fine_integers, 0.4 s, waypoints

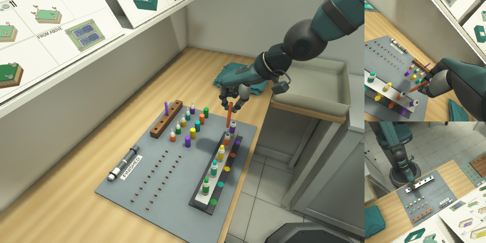R 550 -4 1008, 3 0 -100, 100 -4 3, 0, tips 15 37 124, 16 57 125, 7 44 63. Camera 434 451 1383, 38 -62 -68, -87 -49 -4
55014,-413,100751,22415,21630,338,0,1524,3692,12407,1589,5727,12536,681,4434,6303

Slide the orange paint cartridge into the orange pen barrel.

54512,-6,99201,22498,21706,418,0,1600,4387,12169,1681,5012,12308,673,4432,6286
